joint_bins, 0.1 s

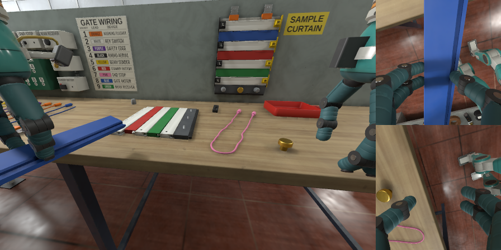R joints 66 69 -44 128 -92 100 90, 365 -220 950, 0 0 -100, -95 32 0, 63, tips 0 -41 146, 12 40 146, -12 39 147. L joints 67 69 -46 128 -91 98 -45, 365 214 951, 0 -1 -100, -45 -89 1, 33, tips 0 25 145, 12 -25 146, -12 -26 146. Torso joints 470. Base. Head 0 24. Camera 202 -1 1055, 91 0 -41, 0 -100 0

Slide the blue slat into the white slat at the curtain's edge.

128 128 128 128 128 128 128 129 128 128 128 128 128 128 128 128 128 128 128 128 128 128 128 128 37 128 128 128 128 128 128 128 128 128 128 143 123 130 128 128
